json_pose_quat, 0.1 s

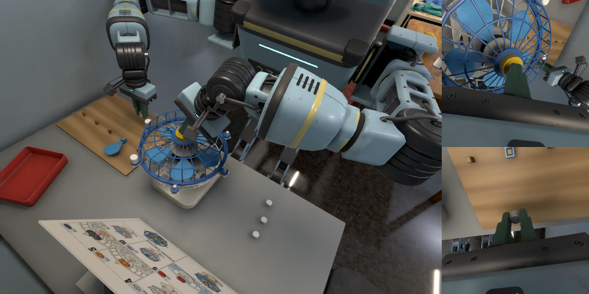R 390 -364 85, 0 -1 -100, 7 -100 1, 17. L 472 -106 231, 0 -52 -85, -1 -85 52, 0. Base. Camera 789 164 644, -59 -31 -75, -55 83 10
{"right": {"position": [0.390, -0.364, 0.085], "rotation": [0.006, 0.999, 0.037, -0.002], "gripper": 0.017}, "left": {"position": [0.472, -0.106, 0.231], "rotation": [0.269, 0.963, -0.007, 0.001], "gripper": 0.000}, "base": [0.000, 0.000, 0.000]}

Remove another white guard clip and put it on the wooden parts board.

{"right": {"position": [0.391, -0.364, 0.039], "rotation": [0.004, 1.000, 0.006, 0.002], "gripper": 0.000}, "left": {"position": [0.472, -0.106, 0.218], "rotation": [0.262, 0.965, -0.005, -0.004]}}
